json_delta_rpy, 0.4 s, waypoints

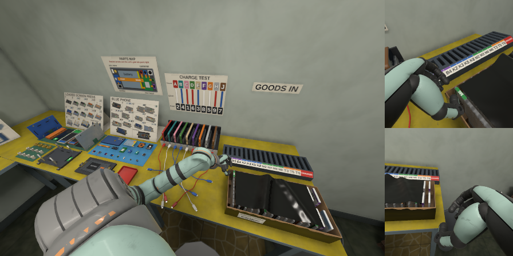R 380 -281 1016, 2 57 -82, 100 -3 0, 14, tips 14 21 91, 14 58 92, 6 37 62. L 454 191 929, 18 -55 -82, -95 -31 0, 14, tips 14 -21 90, 14 -58 92, 5 -37 62. Base. Head 43 35. Camera 85 64 1462, 56 56 -61, 69 -73 -4

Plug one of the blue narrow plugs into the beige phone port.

{"right": {"position": {"x": -1.2, "y": -1.3, "z": 0.0}, "rotation": {"roll": 0.1, "pitch": 0.0, "yaw": -0.1}, "thumb": {"thumb_x": -0.1, "thumb_y": 0.1, "thumb_z": 0.0}, "index": {"index_x": 0.0, "index_y": 0.7, "index_z": 0.0}, "middle": {"middle_x": 0.0, "middle_y": 0.0, "middle_z": 0.1}}, "left": {"position": {"x": -0.9, "y": -1.3, "z": 0.9}, "rotation": {"roll": 0.1, "pitch": 0.0, "yaw": 0.0}, "thumb": {"thumb_x": -0.2, "thumb_y": 0.7, "thumb_z": -0.2}, "index": {"index_x": 0.2, "index_y": -0.7, "index_z": -0.1}, "middle": {"middle_x": 0.0, "middle_y": 0.0, "middle_z": 0.1}}, "base": {"forward": -39.0, "left": 61.4, "turn_left": 7.5}}
